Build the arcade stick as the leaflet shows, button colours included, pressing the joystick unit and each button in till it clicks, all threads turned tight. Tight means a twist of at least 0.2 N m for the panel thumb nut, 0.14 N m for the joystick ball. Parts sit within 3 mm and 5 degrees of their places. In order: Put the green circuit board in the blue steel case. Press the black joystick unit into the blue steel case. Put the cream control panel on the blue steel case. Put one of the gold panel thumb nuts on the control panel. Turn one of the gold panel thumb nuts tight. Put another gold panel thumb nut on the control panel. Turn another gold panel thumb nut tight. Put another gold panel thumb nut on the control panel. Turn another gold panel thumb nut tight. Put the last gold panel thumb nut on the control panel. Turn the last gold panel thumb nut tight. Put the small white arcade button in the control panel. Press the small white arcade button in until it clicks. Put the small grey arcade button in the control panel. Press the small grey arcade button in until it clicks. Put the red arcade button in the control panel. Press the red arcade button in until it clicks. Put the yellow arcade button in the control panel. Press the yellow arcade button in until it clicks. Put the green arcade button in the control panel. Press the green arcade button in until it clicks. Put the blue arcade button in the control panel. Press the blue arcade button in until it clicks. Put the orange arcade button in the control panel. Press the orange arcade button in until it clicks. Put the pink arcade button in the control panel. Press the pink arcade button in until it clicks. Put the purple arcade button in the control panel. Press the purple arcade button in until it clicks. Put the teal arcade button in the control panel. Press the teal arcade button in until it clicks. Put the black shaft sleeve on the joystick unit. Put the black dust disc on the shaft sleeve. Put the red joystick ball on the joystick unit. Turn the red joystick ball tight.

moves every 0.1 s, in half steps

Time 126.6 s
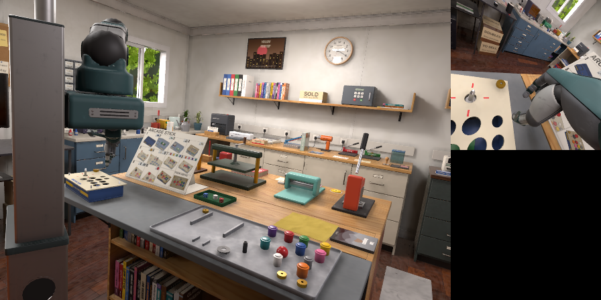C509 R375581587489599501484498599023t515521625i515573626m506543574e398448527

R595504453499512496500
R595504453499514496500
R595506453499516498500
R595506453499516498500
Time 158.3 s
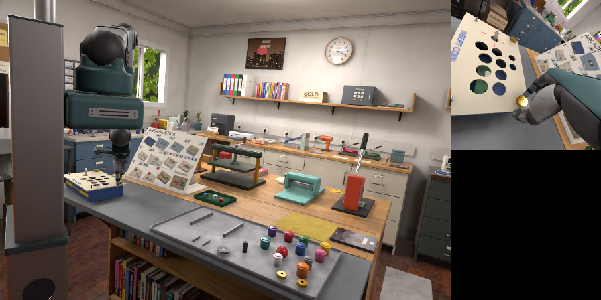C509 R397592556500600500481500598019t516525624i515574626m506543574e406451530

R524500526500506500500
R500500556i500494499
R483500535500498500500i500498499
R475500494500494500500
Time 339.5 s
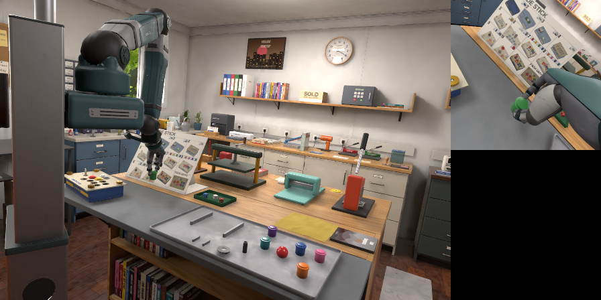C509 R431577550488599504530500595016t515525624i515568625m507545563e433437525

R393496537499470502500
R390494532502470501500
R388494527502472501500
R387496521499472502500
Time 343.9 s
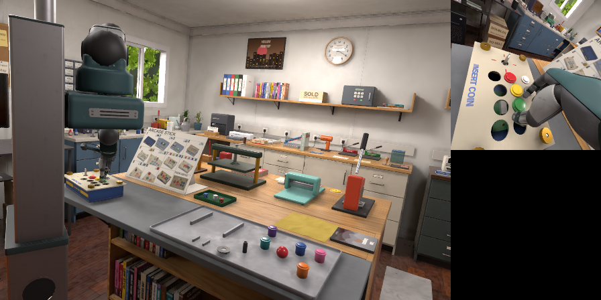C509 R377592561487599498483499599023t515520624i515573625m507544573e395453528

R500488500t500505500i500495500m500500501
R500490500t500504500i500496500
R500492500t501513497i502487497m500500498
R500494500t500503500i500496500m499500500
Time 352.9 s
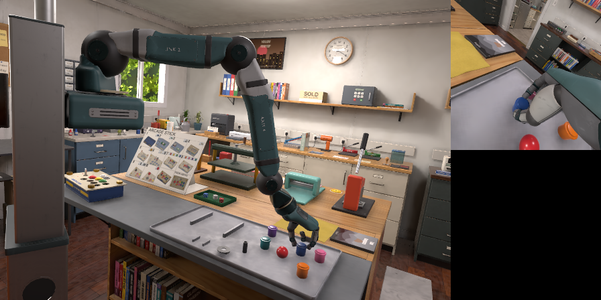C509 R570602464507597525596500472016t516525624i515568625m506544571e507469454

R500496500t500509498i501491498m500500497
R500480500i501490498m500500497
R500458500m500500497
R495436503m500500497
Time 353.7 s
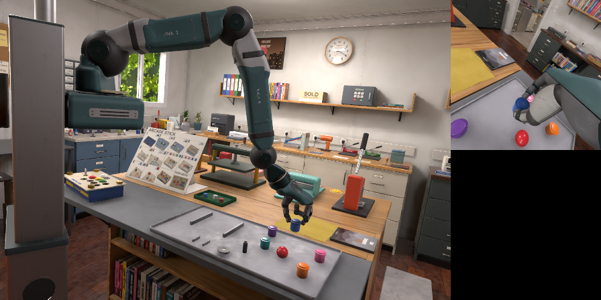C509 R561583468506597525597500475015t515526624i515568625m507544565e503449457

R413490560500486500500
R411498559500486500500m500501499
R411496559500484500500
R410498563499482502500
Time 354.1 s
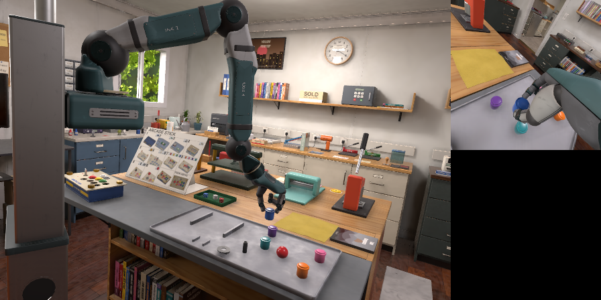C509 R542581480504597525599499486016t515526624i515568625m507545563e499444465

R410498563501482502500
R411498561502482501500
R411498561500480500500
R410498563500478500500
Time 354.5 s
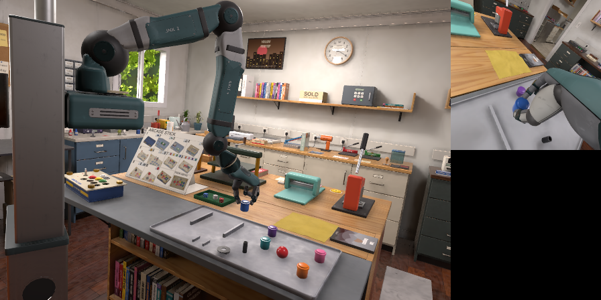C509 R523580492500597526600500501016t515526624i515568625m507545562e496442476

R410496563500476500500
R408496562499474502500
R409498560501474502500
R409498560502474501500
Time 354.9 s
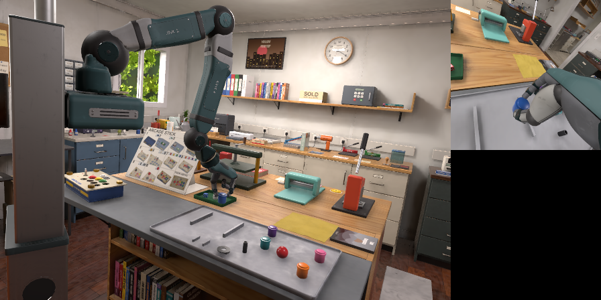C509 R504579504495597525598500519016t515526624i515568625m507545562e490442489

R408498562502470501500
R408496562500470500500
R408496562500468500500
R408496562499468502500
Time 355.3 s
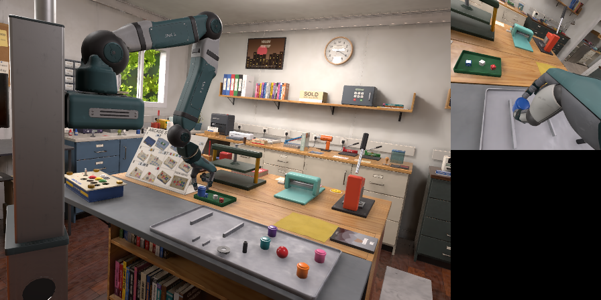C509 R484579517490597523591500541016t515526624i515568625m507545562e480443503

R408496562501468502500
R406496562502466501500
R406498562502466501500
R406498562502466501500
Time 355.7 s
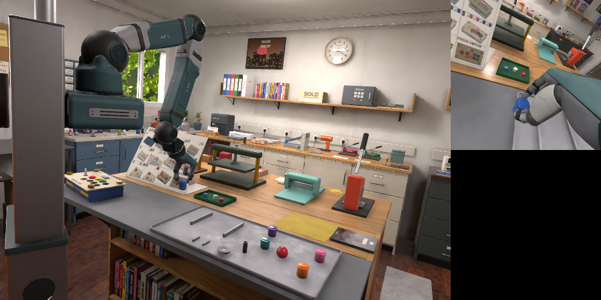C509 R465578529484597520579500562016t515526624i515568625m507545562e465443516

R406496562500466500500
R407496560499466502500
R407496560499468502500
R405496559502468501500
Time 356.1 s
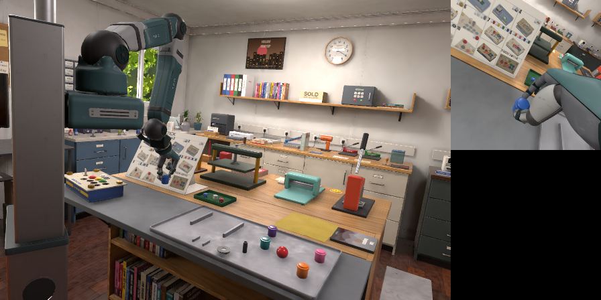C509 R446577541480597515561500579016t515526624i515568625m507545562e447441524

R402494554502468501500
R398494547502470501500
R396496540499470502500
R395496531499470502500
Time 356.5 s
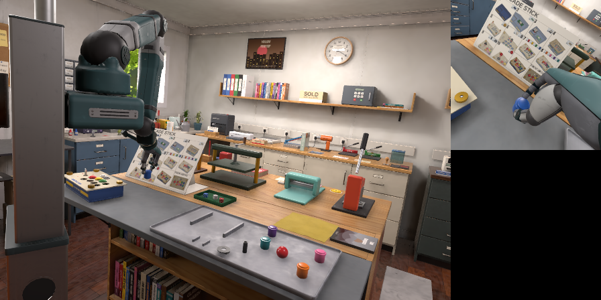C509 R425577551477597510541500591016t515526624i515568625m507545562e429439527

R393496522502472501500
R391494515502472501500
R391496509500472500500
R395500502500472500500
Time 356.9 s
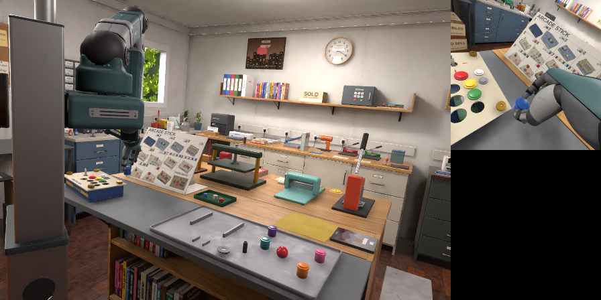C509 R405576554475597506523500597016t515526624i515568625m507545562e413438526

R402504500499476502500
R421516499499482502500
R441528501500486500500
R466536500500492500500
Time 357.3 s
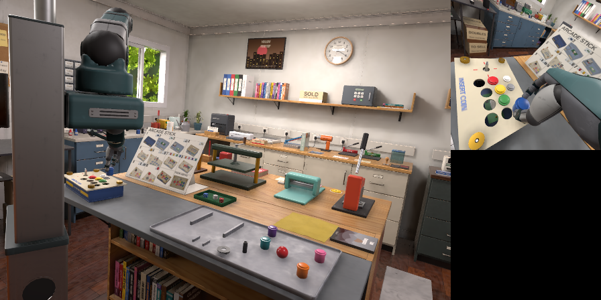C509 R386579554474597501506500600016t515526624i515568625m507545562e401441525

R484538499
R494524498
R498508499502500501500
R498500499
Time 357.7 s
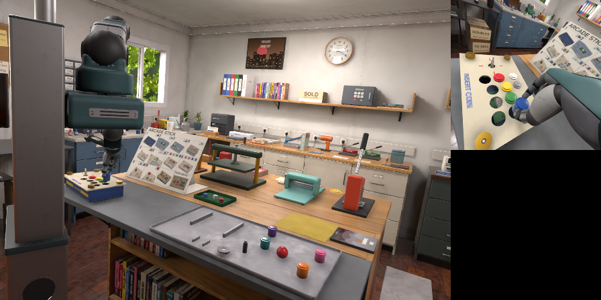C509 R383584554474597501504500600016t515526624i515568625m507545562e399446527

R501500498500500500500
R501502498
R498506499
R496510499
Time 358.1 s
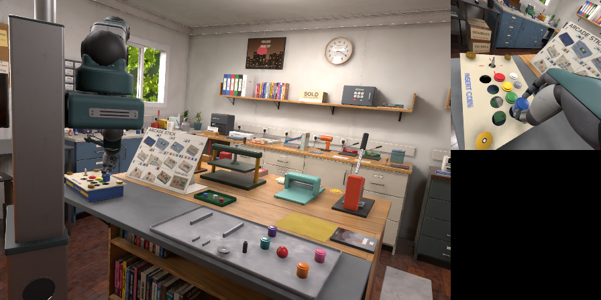C509 R383585554474597501504500600016t515526624i515568625m507545562e399447527

R499512498
R501514498
R500514500t502509498
R500514500
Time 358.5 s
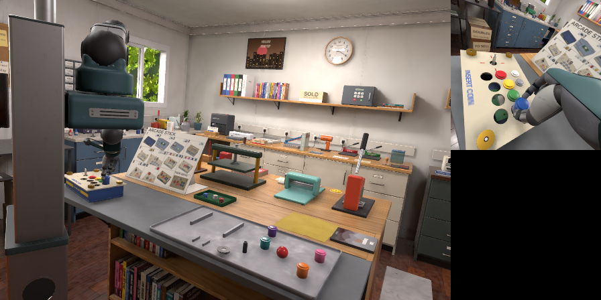C509 R383588554474596501504500600016t515526624i515568625m507545562e398450528

R500508500
hold
hold
R500508500t500513497i501487496m500500501
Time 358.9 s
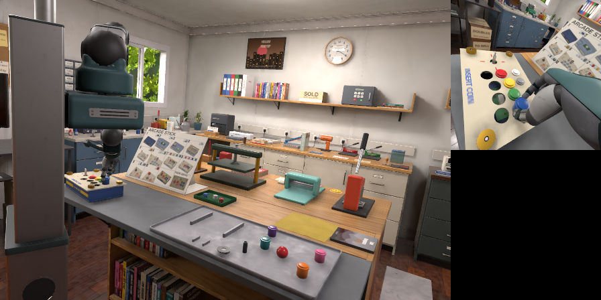C509 R383589554474596501504500600016t516525624i515568625m507545562e398451528

R500516500t502525492i504475491m500500502
R500518500t503537485i506464484
R500514500t502529490i504473490m500500501
Rt501510498i500491498m500500499
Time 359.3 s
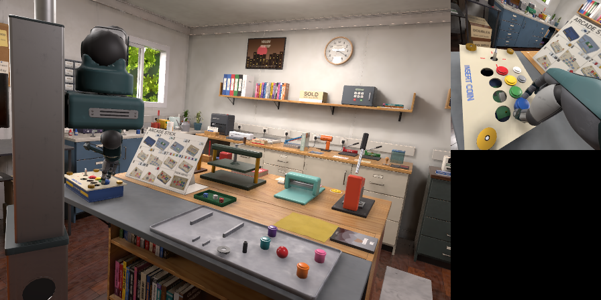C509 R383593554474596501504500600015t516526624i516566625m507545564e398455529

R501502498t500498500i499502500
Rt500496500i500504500
Rt500497500
hold
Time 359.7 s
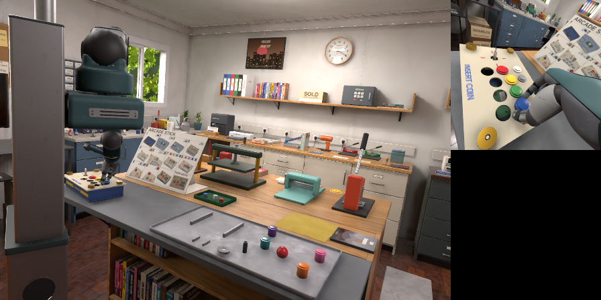C509 R383593554474596501504500600019t516523624i515570625m507545563e398455529

hold
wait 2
R500498500t500498500
R500496500t499500500i500501500m500499511
R500490500t500506499i501496500m500499510
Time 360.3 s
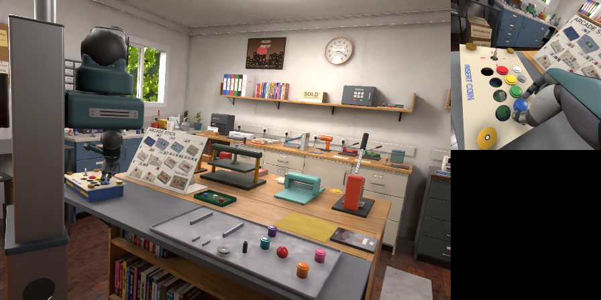C509 R383592554474596501504500600020t516522624i515571625m507544565e398455529

R500486500t500515497i502488498m500500506
R500488500t499509500i500491500m500500503
R500490500t500506499i501494499m500500501
Rt502517494i503483494m500500499
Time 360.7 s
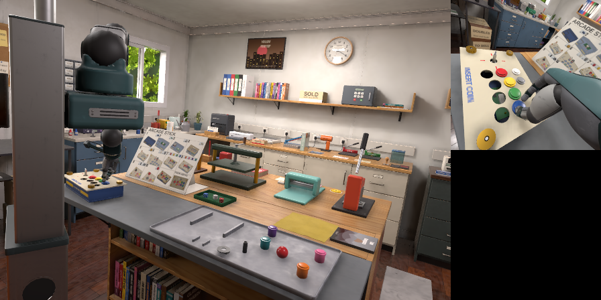C509 R383590554474596501504500600005t515533623i516562624m507543573e398452528

Rt500499500i500499500m500500501
R500502500t501510497i501490497m500500499
R500506500t499492504i498508504m500500502
R501512498t500504499i500497499m499500500
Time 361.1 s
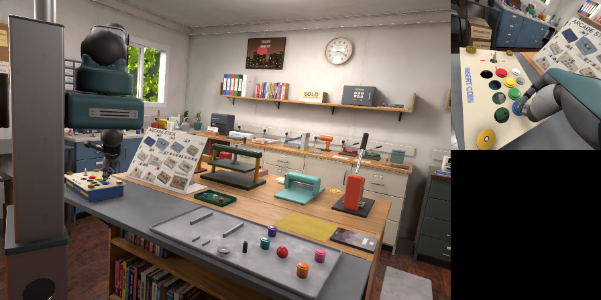C509 R383590554474596501504500600000t516540621i517554623m507543573e398452529

R501516498t499493503i498508503m500500502
R500520500t499494502m500500501
R499524502t499492503i499507503
Rt499491503i499509503
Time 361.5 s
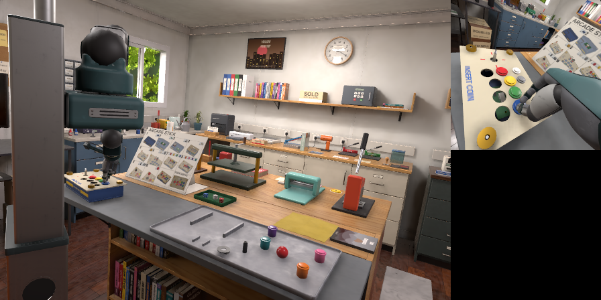C509 R383591554474596502504499600000t516538622i516555624m507543574e398454529

R499526502t498490503i498510503
Rt498489503i498512503
Rt498488503i498513503
R498522499t498487503i498514503
R498504499t497486504i497515503
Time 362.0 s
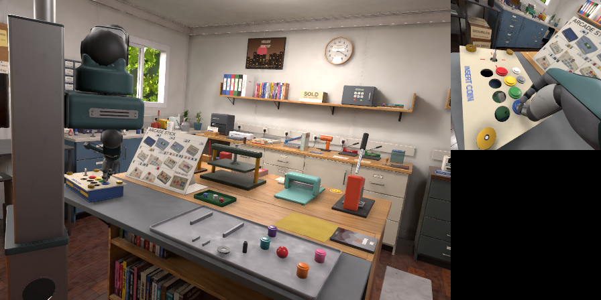C509 R383591554474596502504499600000t516538623i516556624m506543574e398454529

R502480501t498479503i497521502
R522452504500506500500t500481500i498532500
R548438502500512500500t501491499i500512499
R577458502500520500500t501497498i501501499
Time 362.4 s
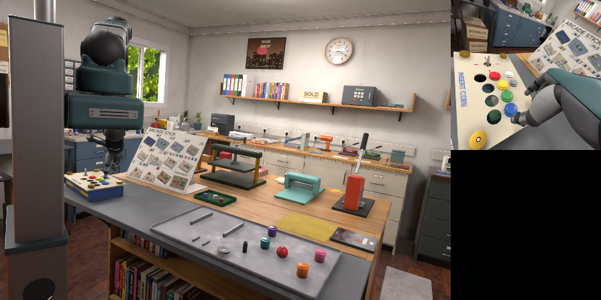C509 R388583554474597502508500600034t514515625i514584626m506543574e402445527

R596486506500524500500i501493500
R607500505500528500500t501501500
R611504500501528498500t500501500
R611504485501528498500
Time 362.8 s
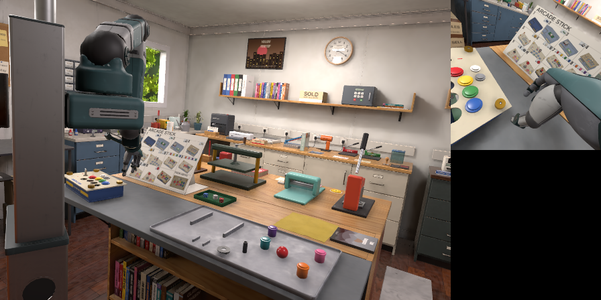C509 R409581555475597507528500596029t515516625i515577626m506543574e418444529

R608504474499526498500
R605504463499526496500
R601504449499524496500
R594504438499524496500
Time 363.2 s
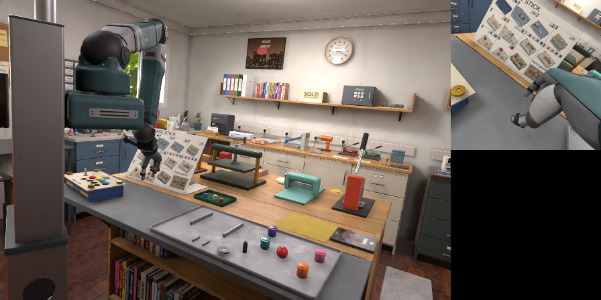C509 R431582548479597512546500589028t515517624i515577626m506543574e435445529

R588504430497524495500
R584504427497524495500
R583504425497526495500
R583504425497528495500
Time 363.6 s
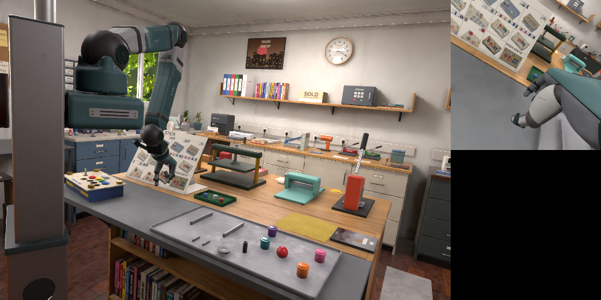C509 R449583533484598514561499579028t515517624i515577626m506543574e452448525

R583504425497530497500
R583504425497530497500
R583504425495532496500
R583504425495532496500
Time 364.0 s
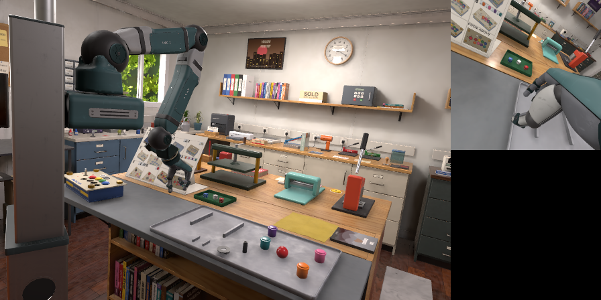C509 R466584517489598514578499563028t515517624i515577626m506543574e472450514

R581504424495532496500
R583504425497532497500
R583504425497532497500
R584502423495532496500
